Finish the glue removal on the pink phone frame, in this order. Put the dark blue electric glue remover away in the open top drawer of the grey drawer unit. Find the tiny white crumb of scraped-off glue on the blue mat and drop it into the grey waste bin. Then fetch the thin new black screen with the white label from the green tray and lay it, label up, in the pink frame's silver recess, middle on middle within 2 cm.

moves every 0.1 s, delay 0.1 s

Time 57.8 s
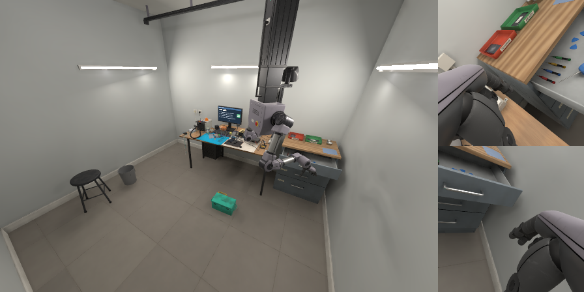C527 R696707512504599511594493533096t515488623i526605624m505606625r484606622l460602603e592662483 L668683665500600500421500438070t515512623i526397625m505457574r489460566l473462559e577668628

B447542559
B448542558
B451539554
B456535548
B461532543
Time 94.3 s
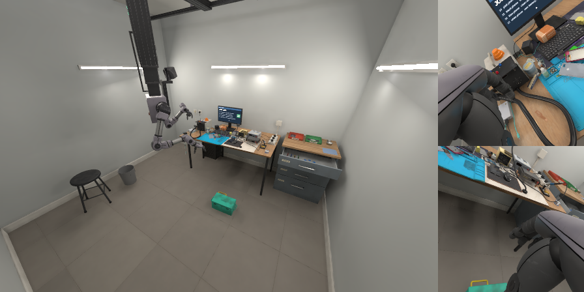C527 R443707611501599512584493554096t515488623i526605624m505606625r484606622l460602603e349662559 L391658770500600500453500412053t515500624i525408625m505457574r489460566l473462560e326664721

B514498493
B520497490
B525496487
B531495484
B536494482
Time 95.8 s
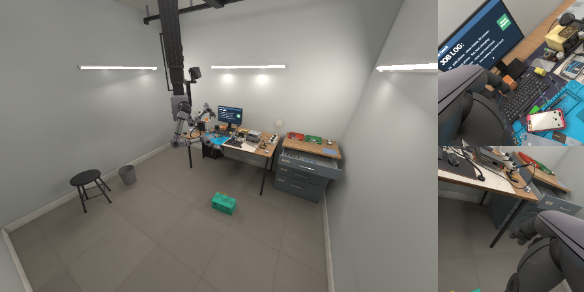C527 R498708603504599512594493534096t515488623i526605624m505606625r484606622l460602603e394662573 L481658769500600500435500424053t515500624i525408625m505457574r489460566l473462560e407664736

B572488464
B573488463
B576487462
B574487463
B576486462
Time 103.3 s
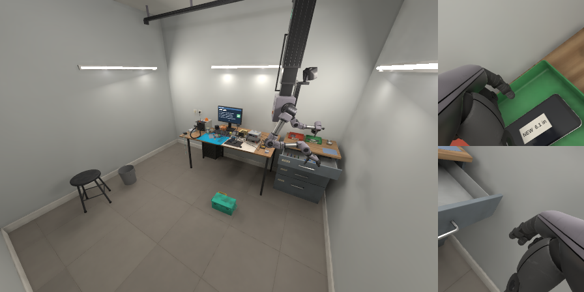C527 R733708550509599508598493483096t515488623i526605624m505606625r484606622l460602603e629662575 L842706723500600500450500414053t515500624i525408625m505457574r489460566l473462560e747652698

L501509501
L501519503
L501526504
L501527503500499499500
L500523502
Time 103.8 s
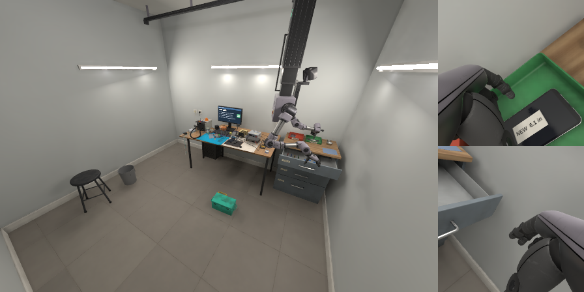C527 R733708550509599508598493483096t515488623i526605624m505606625r484606622l460602603e629662575 L842714724499600500450500414053t515500624i525408625m505457574r489460566l473462560e749651697

L500518501
L500514500
L501511500
L500506500
hold
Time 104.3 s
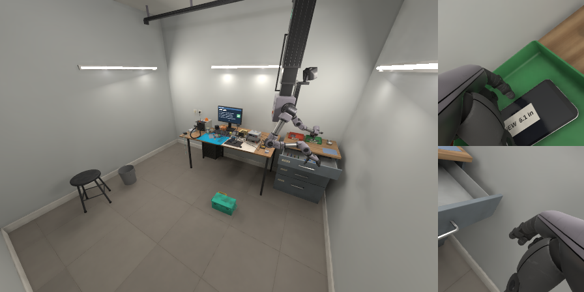C527 R733708550509599508598493483096t515488623i526605624m505606625r484606622l460602603e629662575 L843722725501600500450500413054t515501624i525408625m505457574r489460566l473462560e753648695

hold
L498505499t501498500i500503500
L498506499t500495499i499506495
L498507499t501491494i500509491
L497508499t501486490i499511487
L497509501t503485486i500505492
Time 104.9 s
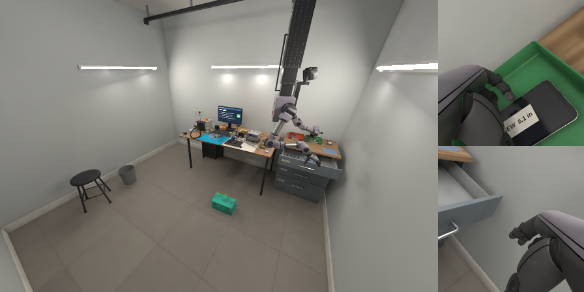C527 R734708550509599508598493483096t515488623i526605624m505606625r484606622l460602603e629662575 L843722724501600499450500413050t513500623i524415621m505457574r489460566l473462560e753647695

L498507501t501492493i500504494
L499503500501500500500t500498501i500502499
L498503499t500496503i500506499m500500498r500500498l500500498
L499502500i500504500m500500497r500500497
Lt500496499i500503498m500500497r500500497l500500497
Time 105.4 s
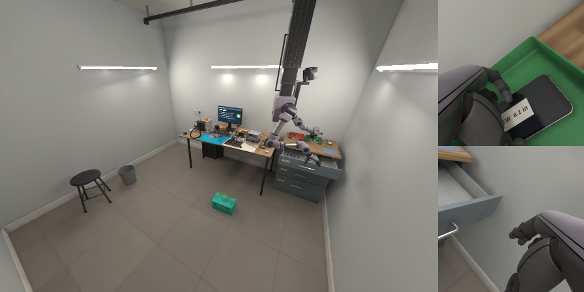C527 R734708550509599508598493483096t515488623i526605624m505606625r484606622l460602603e629662575 L843724725500600500450500413032t515487613i524424611m505457574r489460565l473462559e754646695

Lt501494496i500504498m500500497r500500497
Lt500497495i500498500m500500503r500500503l500500502
L499500500t500499495
Lt500501498i500496501
Li500497500
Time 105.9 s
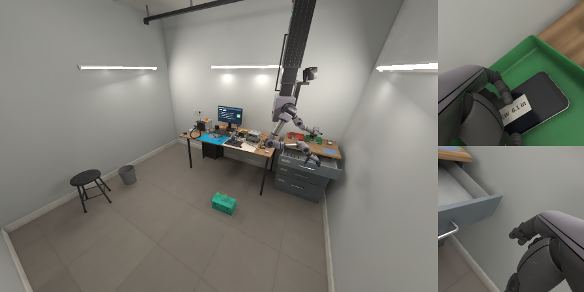C527 R733708550509599508598493483096t515488623i526605624m505606625r484606622l460602603e629662575 L843725725500600500450500413026t515482608i523426610m505457573r489460565l473462559e754646695

L500499500t500501501
L500494500t500504504i501494503
L500489500t500507507i501493507
L500487501t500510512i501493511
L500488500t500507509i500497508
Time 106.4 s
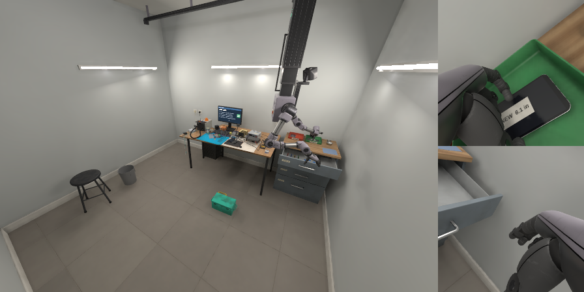C527 R733708550509599508598493483096t515488623i526605624m505606625r484606622l460602603e629662575 L842722725500600500450500413037t515488614i524417615m505456574r489460566l473462559e752648695

L500490500i500497505
L500493500
L500495500
L500497500
hold
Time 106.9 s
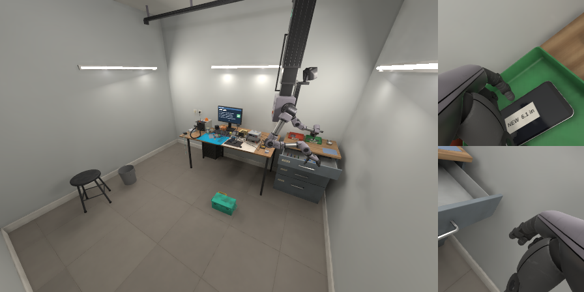C527 R733708550509599508598493483096t515488623i526605624m505606625r484606622l460602603e629662575 L842717724500600500450500413044t515494621i524413622m505456574r489460566l473462559e750650697

hold
L503503505500502500500t500502502i500499502
L505506508500504500500t500502503i500497503
L504508508500504500500
L502509504t500502501
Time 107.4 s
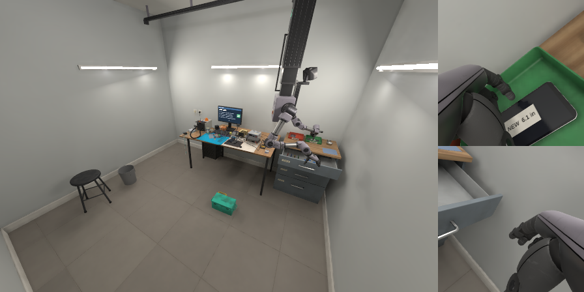C527 R733708550509599508598493483096t515488623i526605624m505606625r484606622l460602603e629662575 L844719727500600500447500415048t515496623i524410625m505456574r489460566l473462559e752649697

L500509501500501500500t500501501
L500508500
hold
hold
hold
